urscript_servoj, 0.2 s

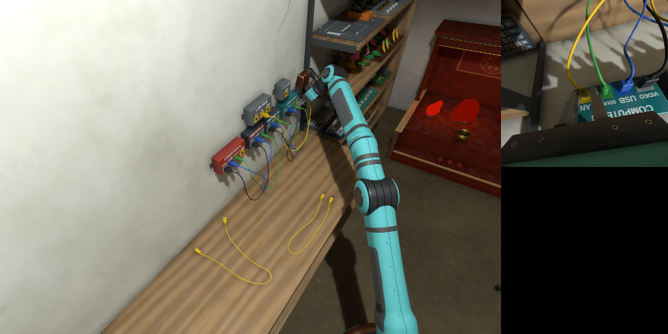R joints 42 42 35 30 75 -49, 924 -621 263, 65 7 -76, -11 99 0, 22. Camera 213 448 1037, 52 -51 -68, -73 -68 -6
servoj([0.7258, 0.7310, 0.6143, 0.5295, 1.3045, -0.8513])
rq_move(204)

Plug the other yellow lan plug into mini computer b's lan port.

servoj([0.7257, 0.7314, 0.6131, 0.5288, 1.3064, -0.8497])
rq_move(193)
